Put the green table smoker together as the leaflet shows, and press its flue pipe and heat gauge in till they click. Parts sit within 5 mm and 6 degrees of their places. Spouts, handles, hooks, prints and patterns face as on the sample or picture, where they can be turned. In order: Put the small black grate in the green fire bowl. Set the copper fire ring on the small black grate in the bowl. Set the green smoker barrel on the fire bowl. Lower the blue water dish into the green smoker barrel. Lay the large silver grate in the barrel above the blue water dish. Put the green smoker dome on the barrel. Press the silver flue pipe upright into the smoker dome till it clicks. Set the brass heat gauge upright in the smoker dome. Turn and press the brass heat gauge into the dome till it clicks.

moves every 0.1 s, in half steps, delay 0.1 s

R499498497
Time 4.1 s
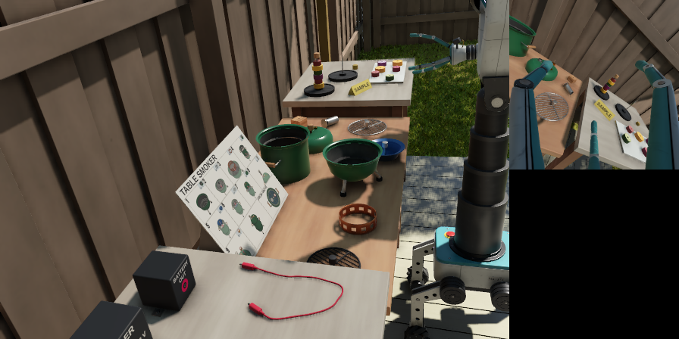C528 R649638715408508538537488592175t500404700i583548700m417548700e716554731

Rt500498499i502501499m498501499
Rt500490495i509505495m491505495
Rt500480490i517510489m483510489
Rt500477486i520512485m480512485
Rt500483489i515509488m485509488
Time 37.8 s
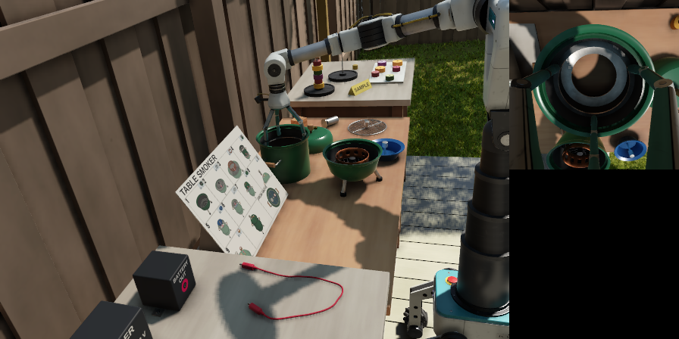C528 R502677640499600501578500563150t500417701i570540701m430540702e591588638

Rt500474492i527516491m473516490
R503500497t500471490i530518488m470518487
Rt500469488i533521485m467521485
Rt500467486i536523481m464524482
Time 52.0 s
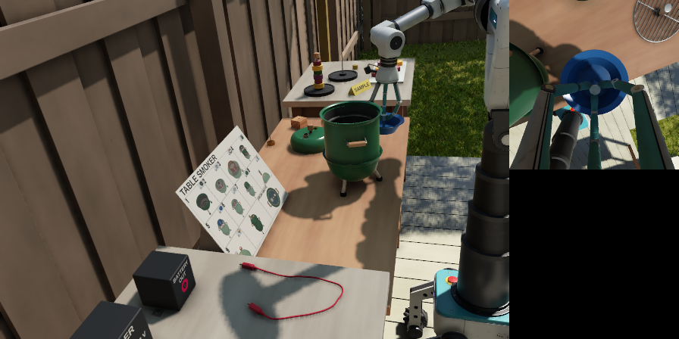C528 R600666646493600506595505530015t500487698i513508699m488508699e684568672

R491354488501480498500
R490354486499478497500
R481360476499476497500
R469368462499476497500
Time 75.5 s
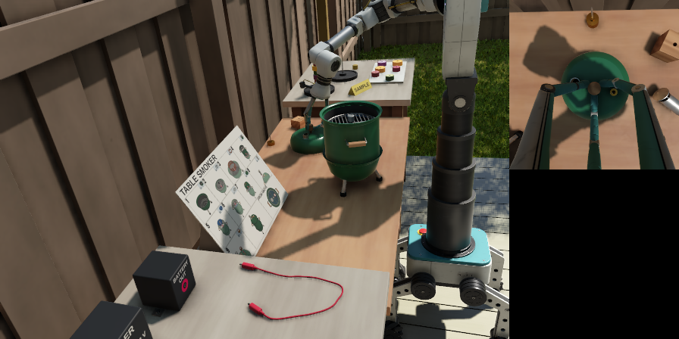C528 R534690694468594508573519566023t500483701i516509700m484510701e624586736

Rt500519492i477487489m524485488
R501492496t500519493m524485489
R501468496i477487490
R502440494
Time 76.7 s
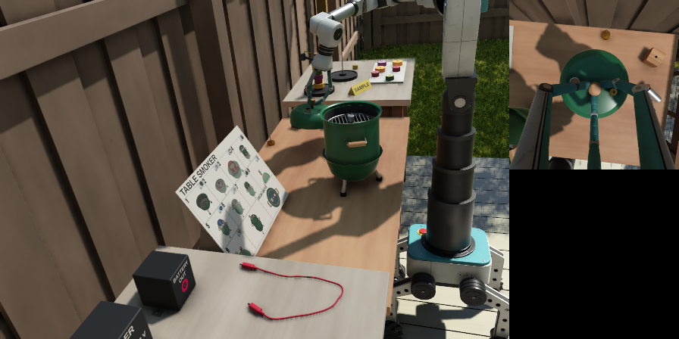C528 R537656683468595506566518573020t500486698i514509698m485509699e625573738

R522362429499482496500e483444494
R522362429499482496500e478438490
R524364426501482496500
R525370422502482494500
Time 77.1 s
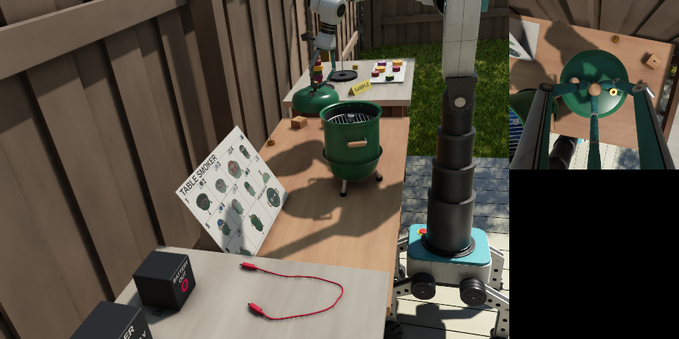C528 R541634672470595502559517579020t500485698i514509698m485509699e621564737

R528384408502482494500
R533402393500482494500
R537432375499482496500
R541456364499482496500
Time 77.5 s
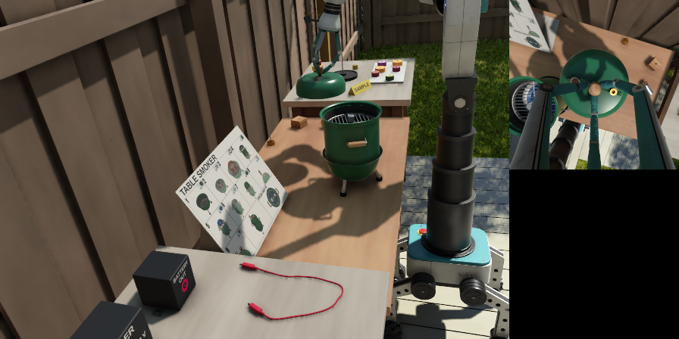C528 R545617658473596500552515584020t500485698i514509698m485509699e613555733

R543476358499482496500
R544488354499482496500e416474426
R544494354501482496500i467479482m535479481
R545496353501484496500
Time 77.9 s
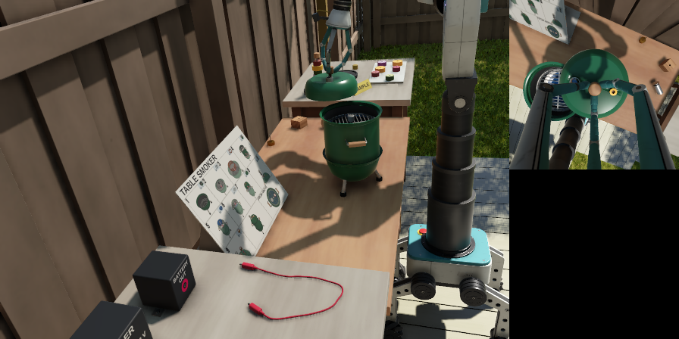C528 R552613636475597497543514589020t500485698i514509698m485509699e600550722

R546498355499484496500
R544498361499484496500
R537496382499486497500
R531496405499488497500
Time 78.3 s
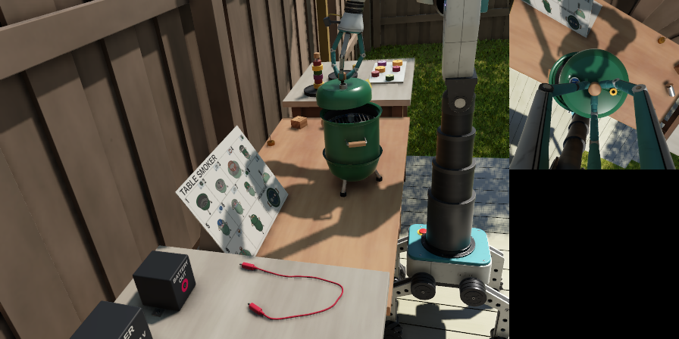C528 R559614613478597496535512593019t500485698i514509698m485509699e585546706

R521496440
hold
hold
hold
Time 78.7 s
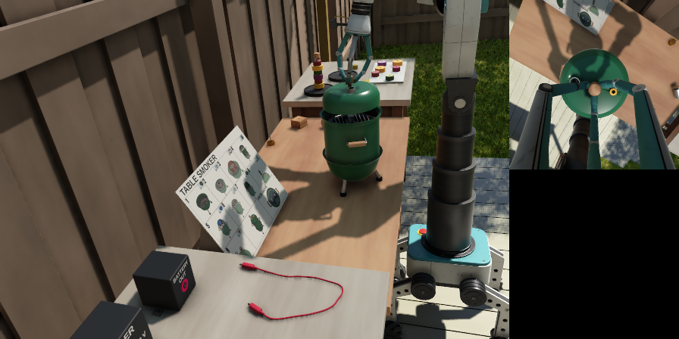C528 R562614603479598495532512594019t500485698i514509698m485509699e579545696

hold
Rt500524491i467478482
R501500496
R501512496501498504500
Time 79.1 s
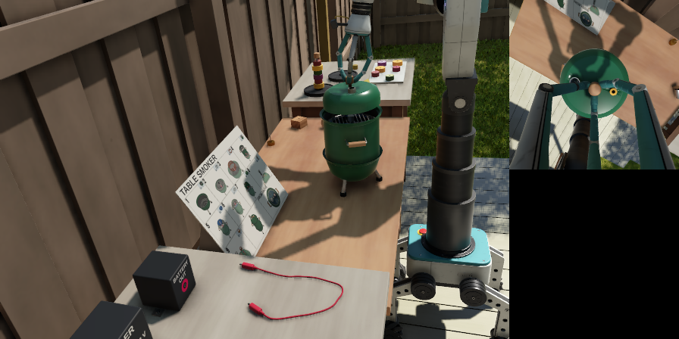C528 R562614603479598494532512594019t500485698i514509698m485509699e579545696

R502526494504498508500
R502534494504498508500
R502534494
R501530496
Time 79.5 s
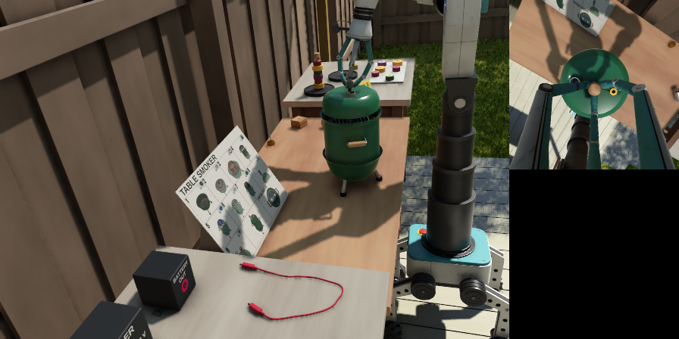C528 R562617603476597495531512594019t500485698i514509698m486509699e578546695

R503526499499500502500
R503526499
R503524499
R501516496
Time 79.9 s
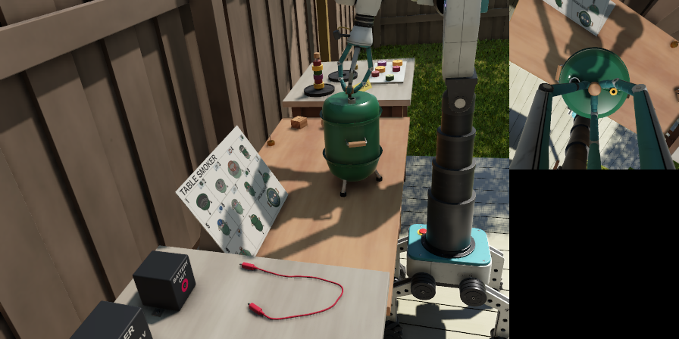C528 R561623603475597495530513594019t500485698i514509698m486509699e578549695

hold
R501504496
hold
hold
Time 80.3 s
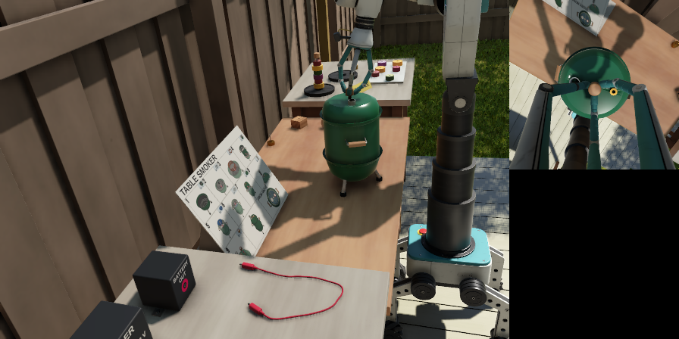C528 R561624603474597495530513594019t500485698i514509698m486509698e578550695

Rt500512496i482489493m518489493
Rt500501500i500500501m500500501
Rt500499500i501500500m499500500
Rt500499500i501500500m499500500
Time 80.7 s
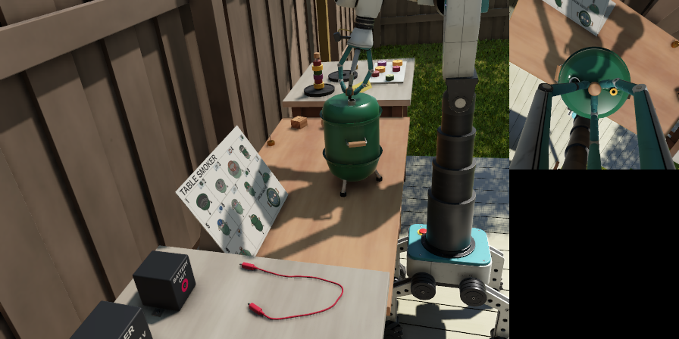C528 R561624603474597495530513594022t500484698i516510699m484510699e578550695

Rt500498499i501500499m499500499
R501496496t500498500i502501500m498501500
R501472498t500491501i508505500m492505500
R501446504t500485502i512507501m486508501
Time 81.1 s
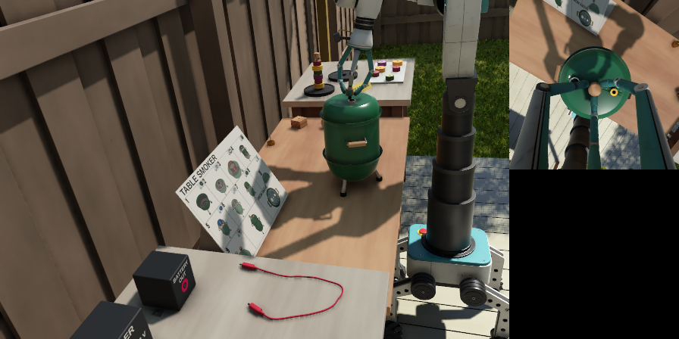C528 R561624603475597495530513594028t500481698i518511699m482511699e578550695

R500432530503504499500t500486501i511506501m489506501
R498432561503508497500
R496452596506514496500
R494474621506516496500e572490597
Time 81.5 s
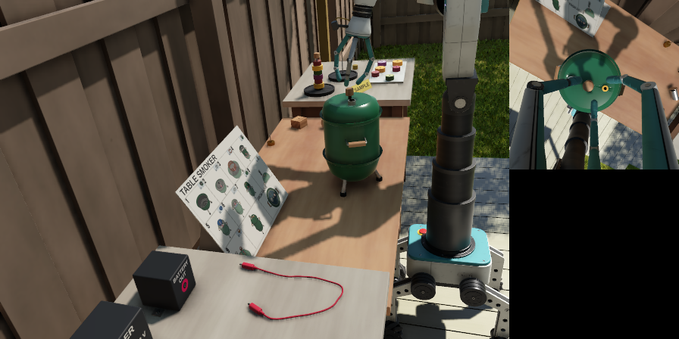C528 R561615609475597497533512594057t500465699i530517700m470518700e580546698

R494494633506518496500e581504602
R492508637506520494500
R496526634508520494500
R495542630508520494500
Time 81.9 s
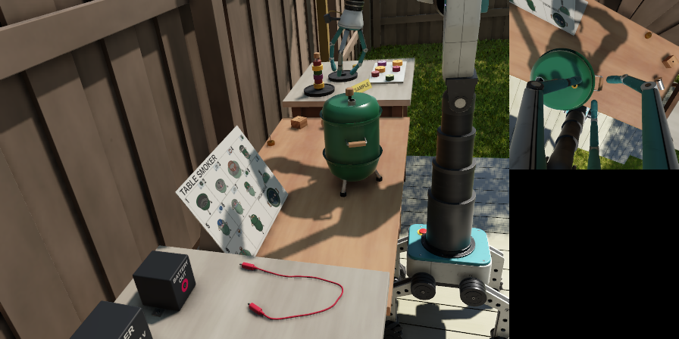C528 R560614631478598502542508590057t500465699i530517700m470518700e592546714

R495558623508518494500
R495570619508520494500
R494580614508520494500
R493584610508520494500
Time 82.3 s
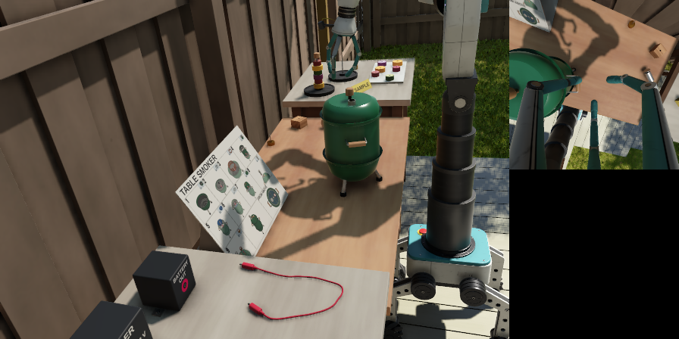C528 R559623651482598507552503585057t500465699i530517700m470518700e604552726

R494588608508518494500e566544546
R495590606508518494500e564540541
R495590606508518494500e563536539
R495592606506520496500e561540532
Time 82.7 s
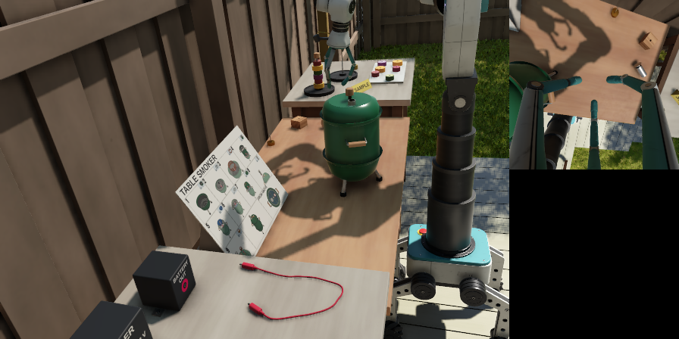C528 R558637669486598513560498580057t500465699i530517700m470518700e614559733

R495592606506520496500e556534528
R497592607508520496500e548536521
R495592606508518494500
R495592606508518494500
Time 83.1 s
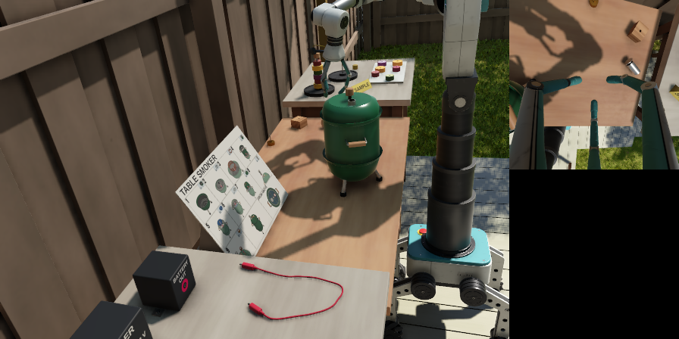C528 R557652687491598517569494572057t500465699i530517700m470518700e622565738

R495590606508518494500
R496592609508520496500
R494590608508520496500
R495590606508520496500
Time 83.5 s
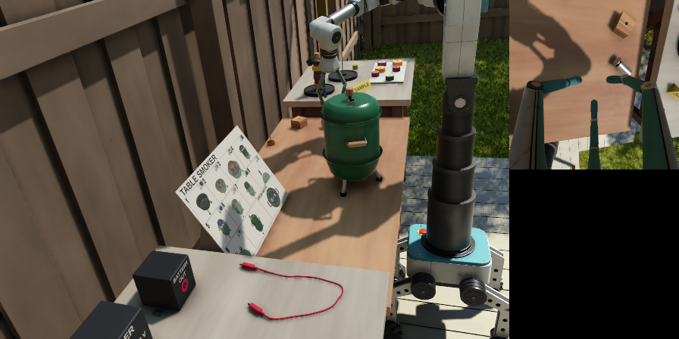C528 R556667704496598522575489565057t500465699i530517700m470518700e627570740

R495592606508518496500
R495592606508518496500
R495592600506516496500e492532493
R496592590506514496500
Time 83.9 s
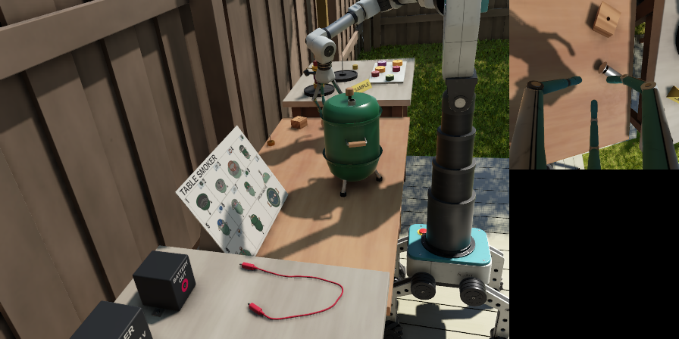C528 R555682722501597525581484556057t500465699i530517700m470518700e628576740

R500586568505510498500
R501570547
R503546527
R502522511
